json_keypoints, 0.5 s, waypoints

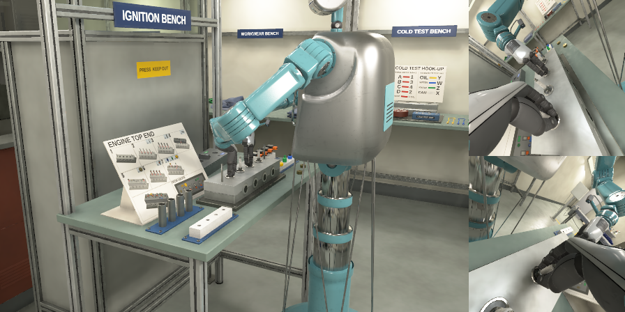R 368 -23 106, 0 -1 -100, -35 94 -1, 4, tips 14 36 124, 24 58 126, 6 51 124. L 360 147 106, 0 1 -100, -32 95 1, 4, tips 16 -37 124, 24 -53 125, 6 -59 125. Base. Camera -393 1513 572, 46 -85 -25, -88 -48 0
{"right": {"points": [367.4, -21.4, 226.0, 371.8, -34.1, 106.2, 363.6, -11.9, 105.8], "thumb": [13.9, 36.1, 123.8], "index": [23.9, 58.1, 125.7], "middle": [5.7, 51.5, 124.2]}, "left": {"points": [360.3, 145.1, 225.8, 356.8, 157.8, 105.9, 364.2, 135.4, 105.6], "thumb": [16.0, -37.4, 123.9], "index": [23.6, -52.8, 124.9], "middle": [5.9, -59.3, 124.8]}, "base": [0.0, 0.0, 0.000]}

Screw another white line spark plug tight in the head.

{"right": {"points": [364.7, -22.4, 225.5, 358.5, -30.7, 105.5, 371.1, -15.1, 105.4], "thumb": [16.5, 45.7, 120.7], "index": [22.7, 52.1, 123.9], "middle": [5.8, 51.0, 124.0]}, "left": {"points": [363.1, 148.3, 227.0, 369.9, 156.2, 107.0, 356.7, 141.1, 106.9], "thumb": [14.8, -45.5, 121.4], "index": [22.5, -49.8, 123.8], "middle": [5.9, -55.3, 123.3]}, "base": [-0.1, 0.0, 0.000]}
